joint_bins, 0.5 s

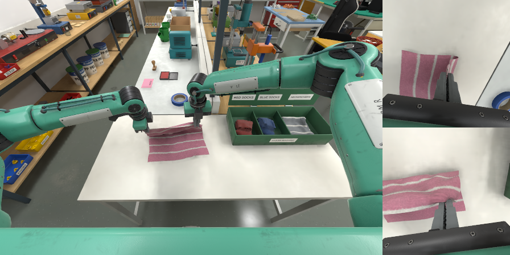R joints 100 17 -114 90 -81 68 63, 600 -25 127, 2 1 -100, 13 -99 -1, 2. L joints 79 47 -89 111 69 -83 -17, 574 207 117, 19 2 -98, 97 13 19, 2. Torso joints 696. Base. Head 0 49. Camera 134 1 634, 66 0 -75, 0 -100 0

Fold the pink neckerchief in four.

124 133 113 164 86 104 172 13 110 135 115 159 75 137 162 0 128 128 128 128 128 128
